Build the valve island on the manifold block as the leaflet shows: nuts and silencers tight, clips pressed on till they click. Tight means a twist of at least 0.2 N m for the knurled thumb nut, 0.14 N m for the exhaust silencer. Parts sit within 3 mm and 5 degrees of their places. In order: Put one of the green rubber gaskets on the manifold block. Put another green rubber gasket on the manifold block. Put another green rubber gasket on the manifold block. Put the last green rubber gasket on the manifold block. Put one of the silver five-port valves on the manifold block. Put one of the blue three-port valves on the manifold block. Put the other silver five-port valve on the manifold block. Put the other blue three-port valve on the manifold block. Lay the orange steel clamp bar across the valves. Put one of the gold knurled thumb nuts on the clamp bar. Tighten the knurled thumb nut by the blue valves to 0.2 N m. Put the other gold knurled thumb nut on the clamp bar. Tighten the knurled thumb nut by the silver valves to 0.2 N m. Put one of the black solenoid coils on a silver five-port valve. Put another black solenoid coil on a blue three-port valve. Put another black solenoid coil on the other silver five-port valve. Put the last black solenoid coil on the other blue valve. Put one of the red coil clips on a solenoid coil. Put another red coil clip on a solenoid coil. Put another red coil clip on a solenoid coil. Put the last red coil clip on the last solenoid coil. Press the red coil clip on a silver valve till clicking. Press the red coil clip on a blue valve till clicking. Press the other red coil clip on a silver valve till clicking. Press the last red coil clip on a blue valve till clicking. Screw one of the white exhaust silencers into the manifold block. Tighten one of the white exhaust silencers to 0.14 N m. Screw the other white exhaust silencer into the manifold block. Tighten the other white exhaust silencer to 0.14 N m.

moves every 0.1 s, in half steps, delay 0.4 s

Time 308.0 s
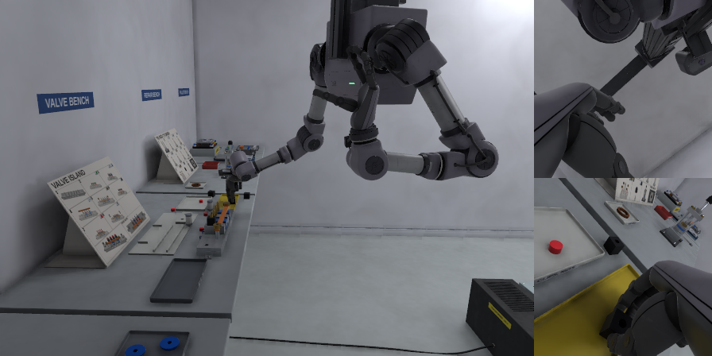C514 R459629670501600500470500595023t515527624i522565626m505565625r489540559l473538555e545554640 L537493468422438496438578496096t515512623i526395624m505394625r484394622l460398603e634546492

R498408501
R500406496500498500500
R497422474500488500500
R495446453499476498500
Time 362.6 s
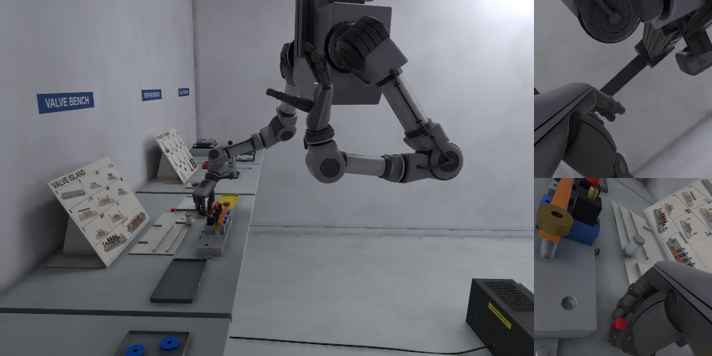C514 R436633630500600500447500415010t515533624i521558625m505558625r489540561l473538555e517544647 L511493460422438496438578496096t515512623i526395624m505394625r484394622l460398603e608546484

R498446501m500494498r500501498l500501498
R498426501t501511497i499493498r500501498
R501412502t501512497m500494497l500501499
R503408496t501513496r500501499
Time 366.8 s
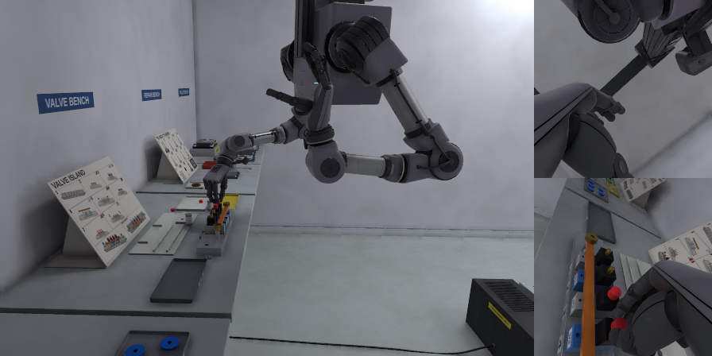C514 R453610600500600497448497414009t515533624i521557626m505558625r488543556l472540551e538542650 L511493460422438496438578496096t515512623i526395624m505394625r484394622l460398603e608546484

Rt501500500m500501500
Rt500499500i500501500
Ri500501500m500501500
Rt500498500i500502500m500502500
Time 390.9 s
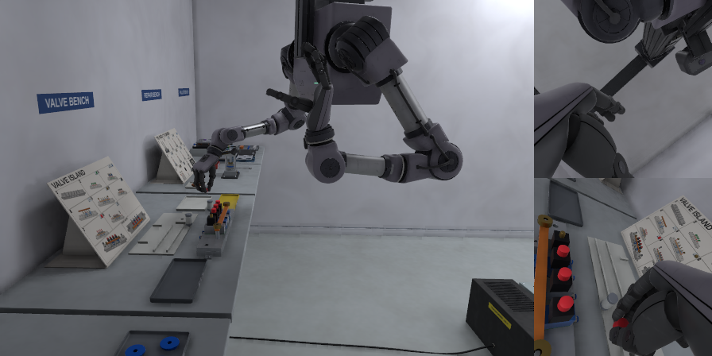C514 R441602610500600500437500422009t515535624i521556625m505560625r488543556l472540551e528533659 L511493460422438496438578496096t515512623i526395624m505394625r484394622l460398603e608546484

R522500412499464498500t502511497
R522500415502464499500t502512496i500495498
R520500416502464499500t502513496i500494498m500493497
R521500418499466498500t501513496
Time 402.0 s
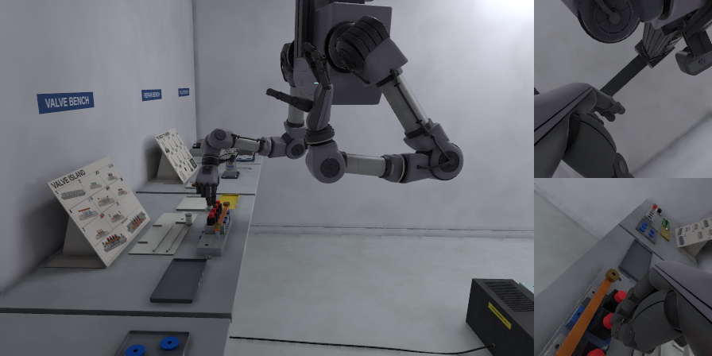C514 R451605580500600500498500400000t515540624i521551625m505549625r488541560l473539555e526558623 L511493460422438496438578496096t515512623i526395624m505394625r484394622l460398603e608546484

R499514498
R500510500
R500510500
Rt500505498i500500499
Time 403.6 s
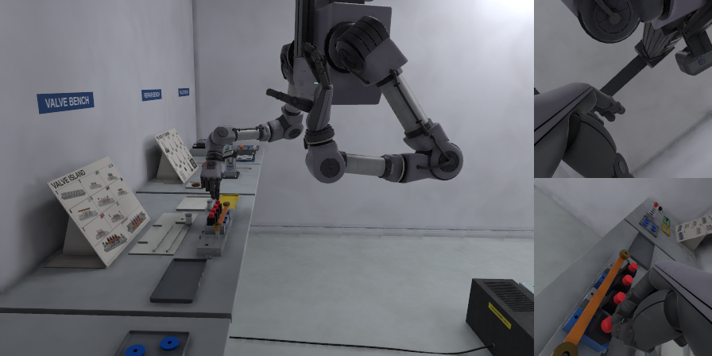C514 R451607602500600500498500400000t514540624i521551626m505549625r489541561l473539555e524543650 L511493460422438496438578496096t515512623i526395624m505394625r484394622l460398603e608546484

R501502502t501504499
R501492502i500500499
R500480500i500499500
R500474500
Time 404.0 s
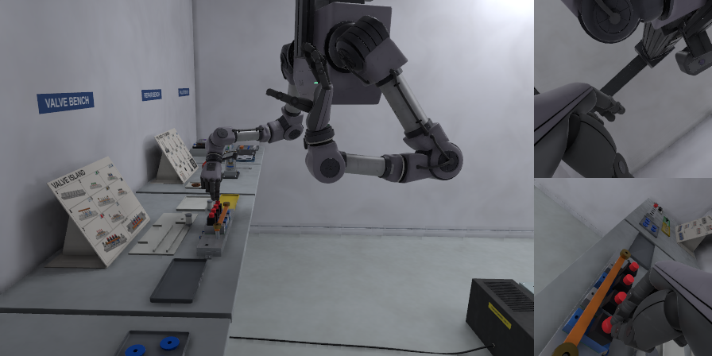C514 R451607601500600499498499400000t514540624i521549625m505549625r489541561l473539555e524543649 L511493460422438496438578496096t515512623i526395624m505394625r484394622l460398603e608546484

R500482500
hold
Rt501504499i500497499
hold
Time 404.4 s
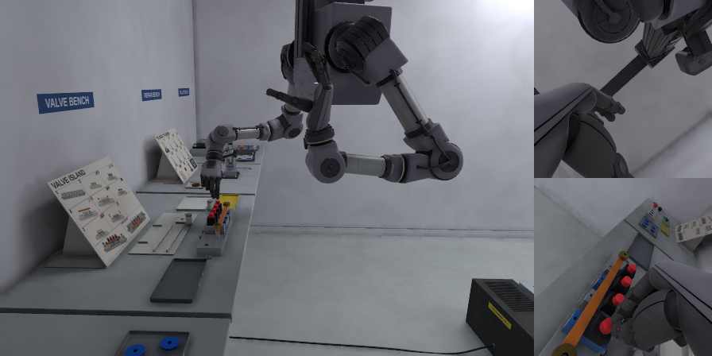C514 R451604601500600500498500400000t515540624i521551626m505549625r489541561l473539555e524542651 L511493460422438496438578496096t515512623i526395624m505394625r484394622l460398603e608546484

R498500496500498500500i500498499
R486500483500492500500t500499500i500505501m500505501r500500501l500499501
R472498465500482500500t500489501i501513501m500514501r500499503l500499503
R457496446500474500500t500483500i502517500m500519501r500499505l500499504
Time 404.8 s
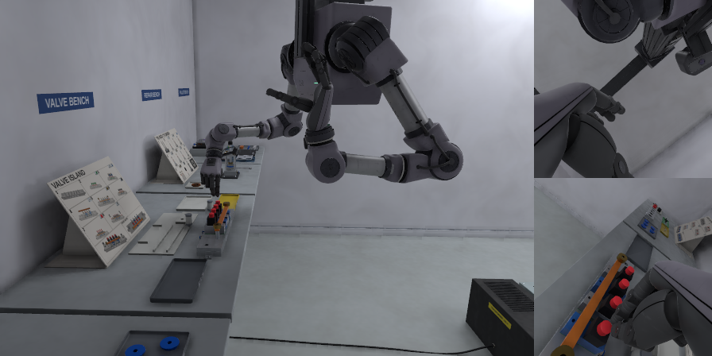C514 R451603601500600500498500400000t515540624i521551626m505549625r489541561l473539555e523540653 L511493460422438496438578496096t515512623i526395624m505394625r484394622l460398603e608546484

R446494436500468500500t500484500i502516499m500517500l500500504
R444494431500466500500
R447494433500466500500l500500501
R457494444502472499500m500502500
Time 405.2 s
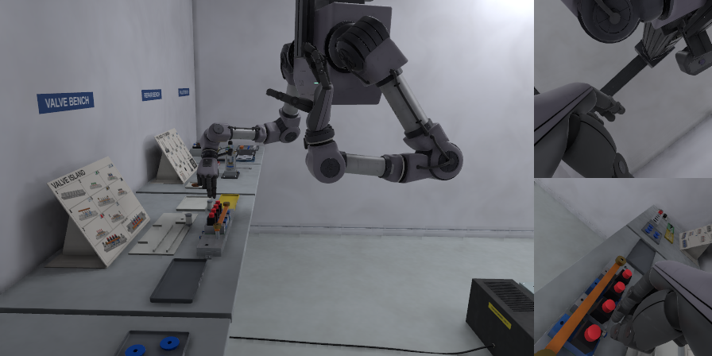C514 R447603596500600500507500400008t515535625i521558626m505557625r489540563l473538556e520546646 L511493460422438496438578496096t515512623i526395624m505394625r484394622l460398603e608546484

R470494462503482501500
R485498481501490502500
R497500495
hold
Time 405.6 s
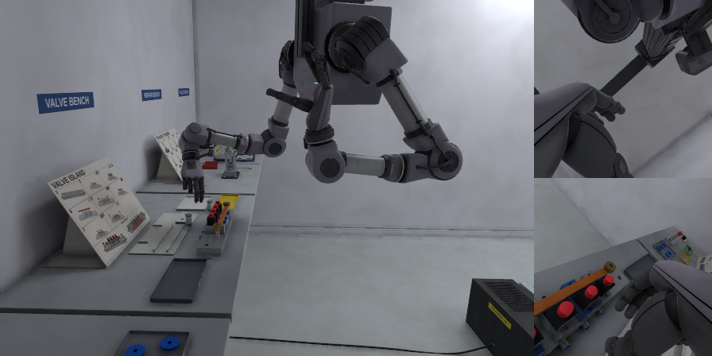C514 R436601581500600499532499405033t515523624i523571625m505571625r489540566l473538559e505556620 L511493460422438496438578496096t515512623i526395624m505394625r484394622l460398603e608546484

hold
B500499500
B501491500
B503476500
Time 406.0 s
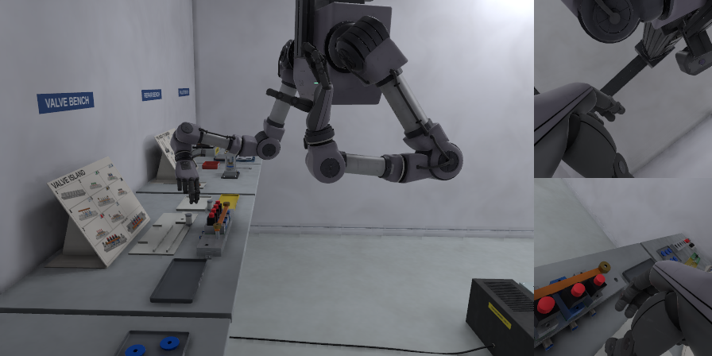C514 R433601578500600500538500407034t515522624i523571625m505572625r489540566l473538559e499557611 L511493460422438496438578496096t515512623i526395624m505394625r484394622l460398603e608546484

B505463500
B507458500
B506464500
B503479500
hold
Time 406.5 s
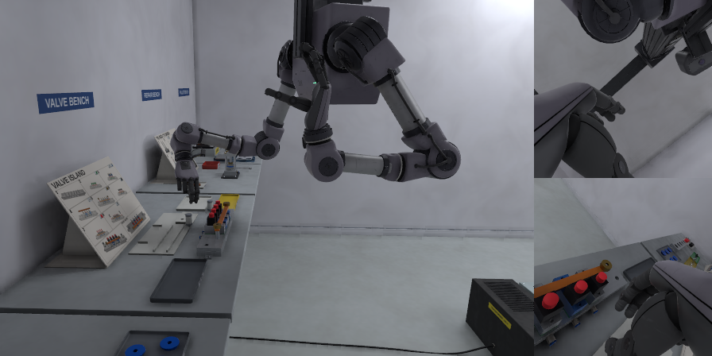C514 R432601581500600499538500407034t515522624i523571625m505572625r489540566l473538559e498557615 L510493464422438496438578496096t515512623i526395624m505394625r484394622l460398603e606546488

hold
hold
hold
hold
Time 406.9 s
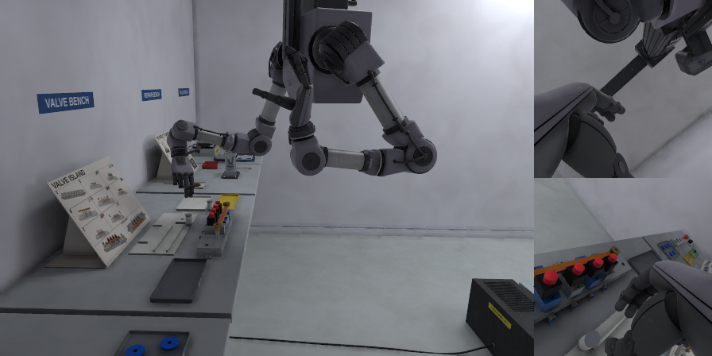C514 R425601597500600500538500407034t515522624i523571625m505572625r489540566l473538559e491557629 L503493479422438496438578496096t515512623i526395624m505394625r484394622l460398603e600546502

hold
R500526500
R500552500
R499562498
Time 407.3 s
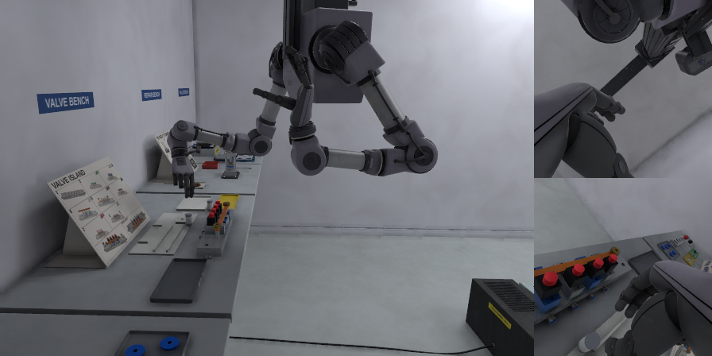C514 R425601595500600500537500407034t515522624i523571625m505572625r489540566l473538559e492557629 L503493478422438496438578496096t515512623i526395624m505394625r484394622l460398603e600546502

R497562499502500499500
R499556498
R500550500
R500536500
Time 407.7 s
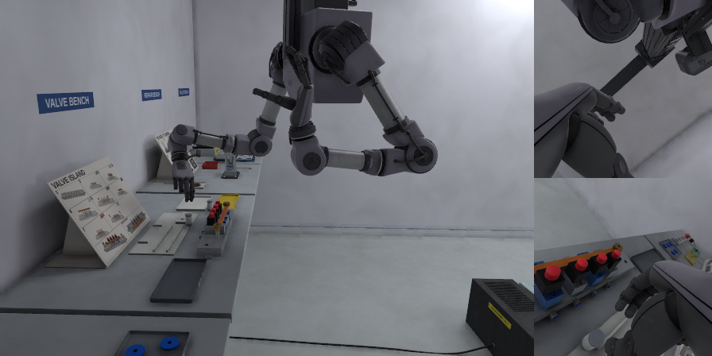C514 R425607595500600500538500407034t515522624i523571625m505572625r489540566l473538559e492557627 L503493478422438496438578496096t515512623i526395624m505394625r484394622l460398603e600546502

R500526500
R502512499
hold
hold
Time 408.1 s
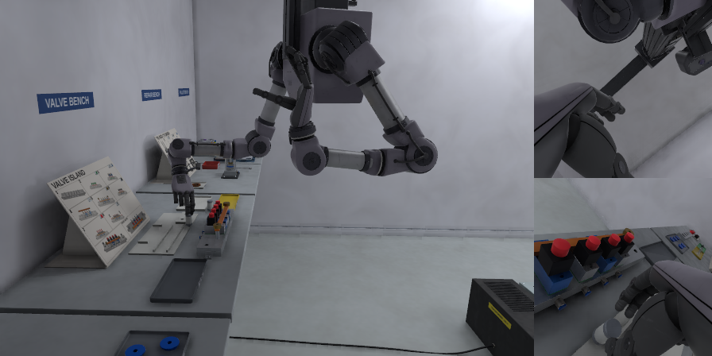C514 R425619595501600500538500407034t515522624i523571625m505572625r489540566l473538559e490557623 L503493478422438496438578496096t515512623i526395624m505394625r484394622l460398603e600546502

hold
Rt500504500i500496500m500496500
Rt500506500i500495500m500495500
Ri500495500m500495500
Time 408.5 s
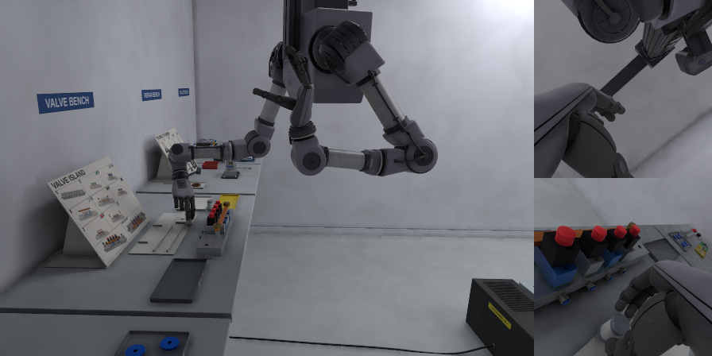C514 R425623595500600500538500407034t515522624i523571625m505572625r489540566l473538559e490557622 L503493478422438496438578496096t515512623i526395624m505394625r484394622l460398603e600546502

Rt500505500i500495500m500495500
Rt500504500i500495500m500495500
Rt500504500i500495500m500495500
Rt500499500i500499500m500494500
Rt501506498i500497499m500498499
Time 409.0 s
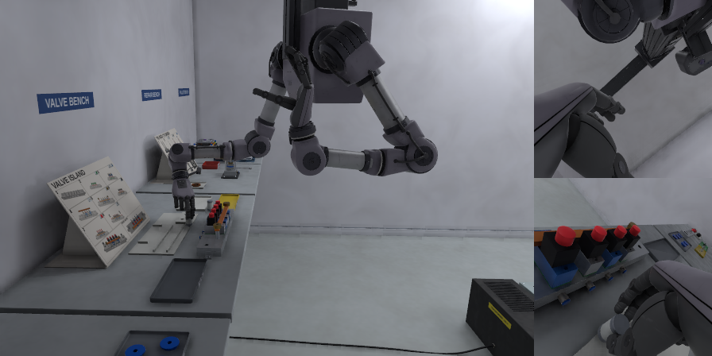C514 R425623595500600500538500407025t515527624i522567625m505567625r489540566l473538559e490557622 L503493478422438496438578496096t515512623i526395624m505394625r484394622l460398603e600546502

R500502500t502514496i500494498m500496497r500500498l500500498
Rt502517495i499493498m500496497r500500497
Rt501515496m500495498l500500497
R500500500i499492498m500494498r500500497
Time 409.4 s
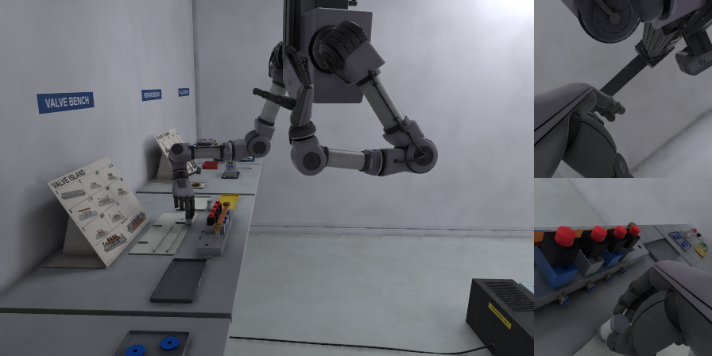C514 R425623595500600500538500407020t515528625i522563626m505562626r489540566l473538559e490557622 L503493478422438496438578496096t515512623i526395624m505394625r484394622l460398603e600546502

Rr500500497l500500498
Rt502515496m500493497l500500498
Ri499491497r500500497l500500498
R500492500t502516495l500500498
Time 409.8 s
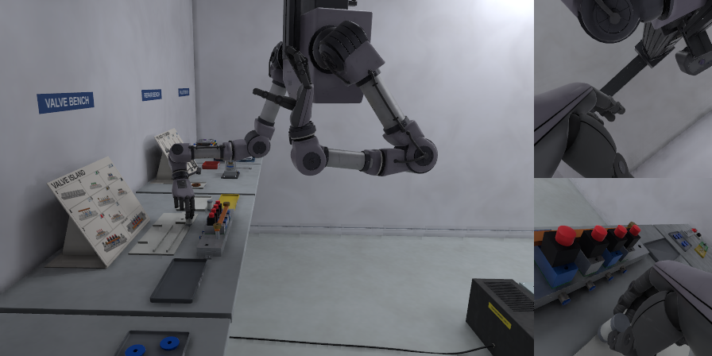C514 R425623595500600500538500407018t515530624i522563626m505562625r489540563l473538557e490557622 L503493478422438496438578496096t515512623i526395624m505394625r484394622l460398603e600546502

R500480500m500493497r500501497l500501498
R495468512500498500500t502517495l500501498
R490460535500492500500r500501498l500501498
R481464561500486500500i499490497m500492497r500501499
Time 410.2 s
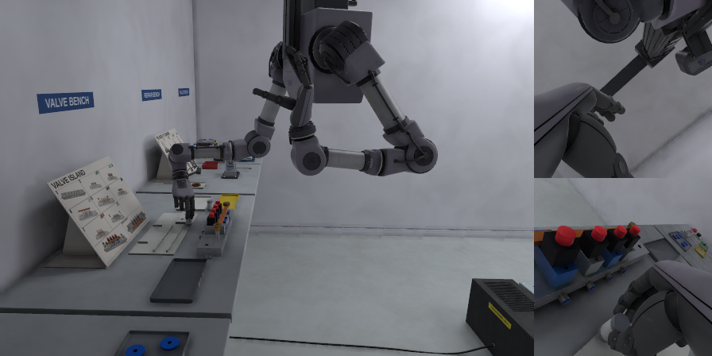C514 R425623595500600500538500407018t515530624i522563626m505562625r489540560l473538555e490557622 L503493478422438496438578496096t515512623i526395624m505394625r484394622l460398603e600546502

R474476581499482498500t502518494r500501499l500501499
R471484592499482498500t502520494i499489497m500491497r500501499
R471486593500480500500r500501499l500501499
R472486595500480500500
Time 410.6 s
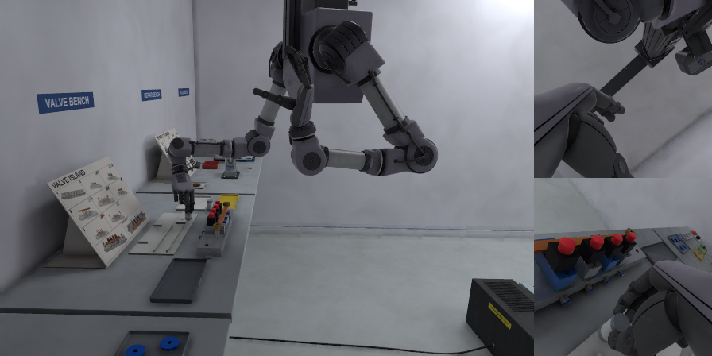C514 R424616599500600500540500408018t515530624i522563625m505562625r488541557l473539552e490557626 L503493478422438496438578496096t515512623i526395624m505394625r484394622l460398603e600546502

R471486592500480500500
R474486581502482499500
R481488565502486499500
R488494541500492500500
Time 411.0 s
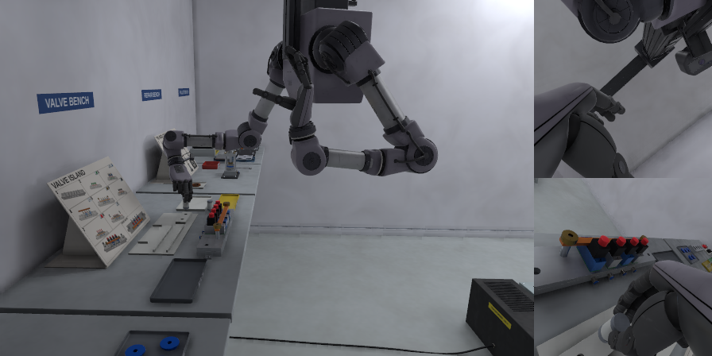C514 R418612618500600500553500415017t515531624i522563626m505562625r488542556l472540551e480550636 L503493478422438496438578496096t515512623i526395624m505394625r484394622l460398603e600546502

R495498516
R499500503503498501500
hold
hold
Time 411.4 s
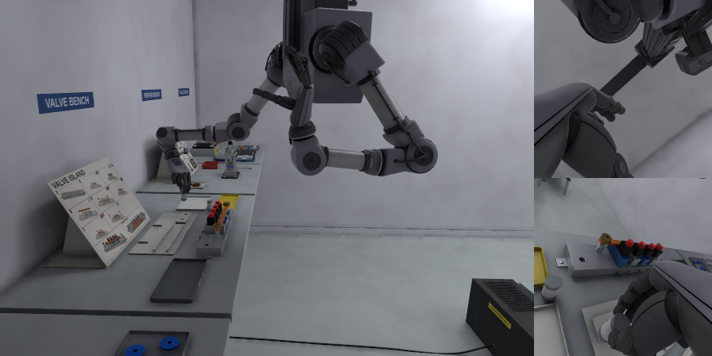C514 R412609636501600500563499423017t514531624i522563626m505562625r488543556l472540551e470542640 L503493478422438496438578496096t515512623i526395624m505394625r484394622l460398603e600546502

B497502500
B488508500
B475515500
B462522500
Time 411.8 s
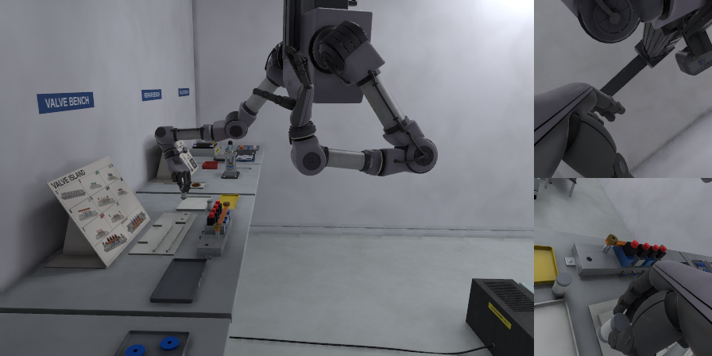C514 R412609638500600500565500424017t514531624i522563626m505562625r488543556l472540551e468541640 L503493478422438496438578496096t515512623i526395624m505394625r484394622l460398603e600546502

B454527500
B452529500
B452528500
B456526500
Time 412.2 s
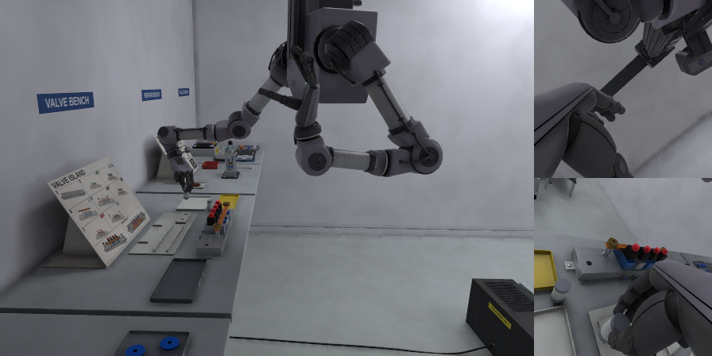C514 R417609636500600500565500424017t514531624i522563626m505562625r488543556l472540551e474541638 L508493476422438496438578496096t515512623i526395624m505394625r484394622l460398603e606546500

B466521500
B477514500
R494496501 B489506501
hold
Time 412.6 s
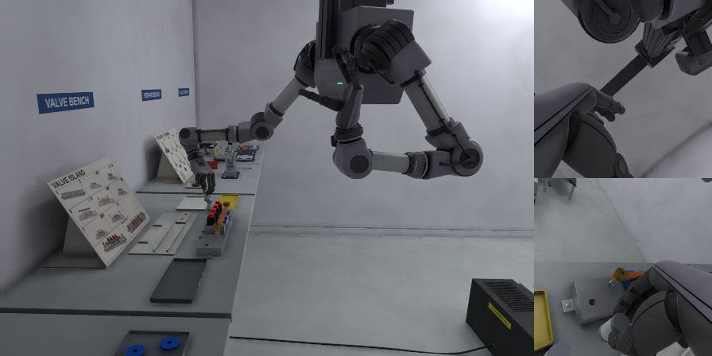C514 R441609630500600500565500424017t514531624i522563626m505562625r488543556l472540551e498541632 L533493470422438496438578496096t515512623i526395624m505394625r484394622l460398603e629546494

hold
hold
hold
hold
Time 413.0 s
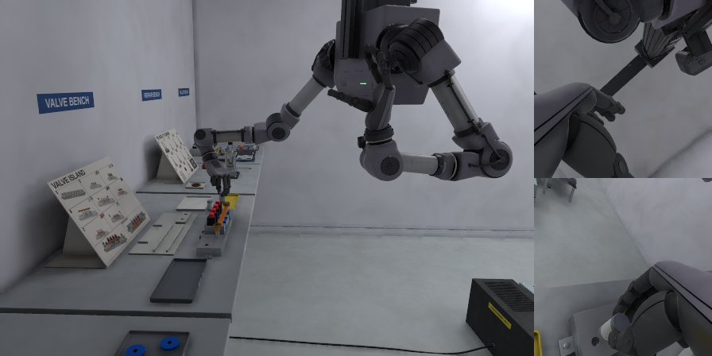C514 R454609626500600500565500424017t514531624i522563626m505562625r488543556l472540551e511541629 L546493467422438496438578496096t515512623i526395624m505394625r484394622l460398603e642546491

hold
R500514500
R500526500
R500520500
